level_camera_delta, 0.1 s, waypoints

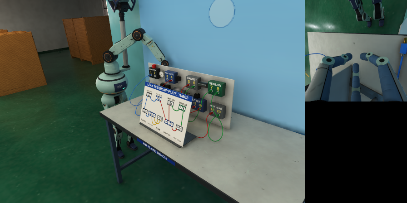R -57 659 1778, -54 83 -15, 81 56 19, 24, tips 0 -20 146, 17 10 147, -18 10 147. Base. Camera 738, -3 41 91, 100 7 0

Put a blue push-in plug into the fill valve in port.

R507501503503510501501t500501500i500500500m500500499 B500500500
